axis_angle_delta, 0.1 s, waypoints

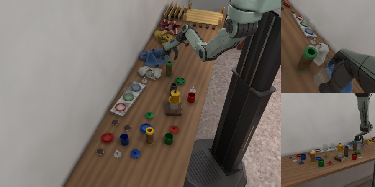R 113 -604 937, 0 0 -100, 93 -38 0, 44, tips 20 12 149, 20 99 150, 8 52 89, -13 48 80. Base. Camera 902 842 2180, -25 -67 -70, -93 38 -3

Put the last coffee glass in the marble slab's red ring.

position: 0.0 -0.1 -2.1; rotation: -0.30 -0.43 -0.85 0.3; gripper: 3.6; thumb: 0.0 0.5 0.0; index: 0.0 -0.6 0.0; middle: 0.0 0.0 0.0; ring: 0.0 0.0 -0.1
base: 0.0 0.0 0.0
